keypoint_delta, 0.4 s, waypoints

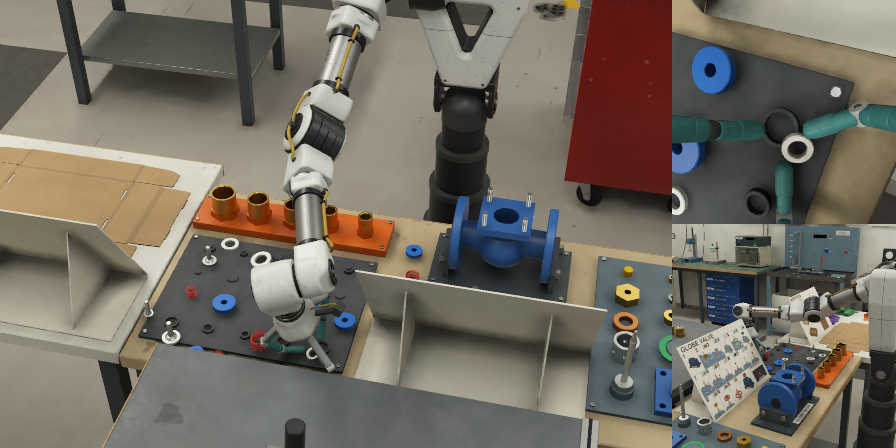R -61 1457 1337, 22 92 32, -44 38 -81, 36, tips 0 -24 168, 21 12 168, -21 12 168. Base. Camera 1445, -1 65 76, 100 2 0

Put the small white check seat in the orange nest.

R502500499494505489506495507t500506499i495498500m505497500 B500500500
